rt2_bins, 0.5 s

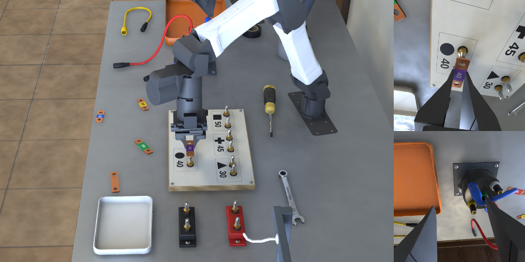R 260 -51 157, 8 5 -100, 1 100 5, 75. L 425 431 61, 3 21 -98, -98 19 1, 17. Camera 695 1608 1033, -19 -77 -61, -97 23 0

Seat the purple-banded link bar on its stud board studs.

0 128 128 128 128 128 128 0 128 128 122 126 132 128 232
